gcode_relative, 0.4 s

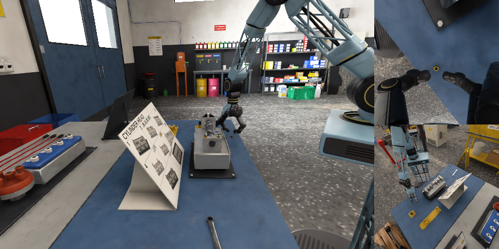R 619 -44 36, -1 0 -100, 100 5 -1, 24, tips 0 -25 158, 30 123 159, 0 23 160, -30 122 159. Base. Camera 149 944 465, 60 -73 -33, -78 -62 -3

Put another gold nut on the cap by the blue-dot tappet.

G91 G1 X0.2 Y0.3 Z-2.9 A0.0 B0.0 C0.2 S24.9
